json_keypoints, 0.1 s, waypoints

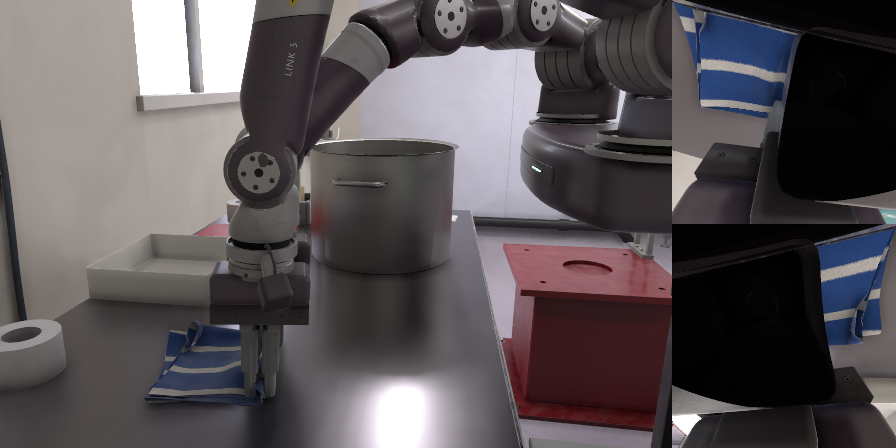R 464 177 15, 2 2 -100, 97 26 3, 9. L 441 285 15, 5 1 -100, -96 -26 -5, 8. Base. Camera 268 770 315, 18 -95 -25, -98 -19 -1
{"right": {"points": [461.0, 174.5, 135.3, 450.1, 173.4, 14.9, 477.9, 180.8, 15.7]}, "left": {"points": [435.5, 283.2, 135.1, 427.5, 281.1, 14.6, 454.5, 288.4, 15.9]}, "base": [0.0, 0.0, 0.000]}

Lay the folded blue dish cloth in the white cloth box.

{"right": {"points": [461.6, 173.4, 128.4, 451.1, 172.5, 8.2, 476.2, 178.7, 8.8]}, "left": {"points": [436.1, 283.9, 131.3, 428.3, 281.9, 10.9, 453.1, 288.5, 11.9]}, "base": [0.7, -0.1, 0.000]}
